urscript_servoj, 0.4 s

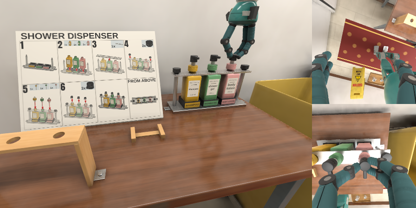R joints 78 74 -62 57 -88 93 -75, 530 -518 195, 1 0 -100, -25 -97 0, 11, tips 0 -15 144, 12 15 145, -12 12 146. L joints 65 93 -21 111 -69 115 -47, 342 381 351, 0 0 -100, 0 -100 0, 126, tips 0 75 145, 12 -74 147, -12 -74 147. Torso joints 480. Base. Head -27 27. Camera 189 -41 265, 79 -40 -45, -45 -89 0
servoj([1.3694, 1.2973, -1.0758, 0.9913, -1.5373, 1.6239, -1.3130]) # right
rq_move(232) # right
set_thumb([0.000, -0.015, 0.144]) # right
set_index([0.012, 0.015, 0.145]) # right
set_middle([-0.012, 0.012, 0.146]) # right
servoj([1.1290, 1.6230, -0.3704, 1.9386, -1.1987, 2.0150, -0.8218]) # left
rq_move(0) # left
set_thumb([0.000, 0.075, 0.145]) # left
set_index([0.012, -0.074, 0.147]) # left
set_middle([-0.012, -0.074, 0.147]) # left
set_torso([0.480])
set_base([0.000, 0.000, 0.0000])
set_head([-0.4714, 0.4718])

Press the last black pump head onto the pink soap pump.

servoj([1.3673, 1.2999, -1.0760, 0.9944, -1.5359, 1.6233, -1.3131]) # right
rq_move(255) # right
set_thumb([0.000, 0.010, 0.130]) # right
set_index([0.012, -0.006, 0.136]) # right
set_middle([-0.012, -0.009, 0.136]) # right
servoj([1.1376, 1.6229, -0.3680, 1.9390, -1.1962, 2.0196, -0.8174]) # left
set_torso([0.479])
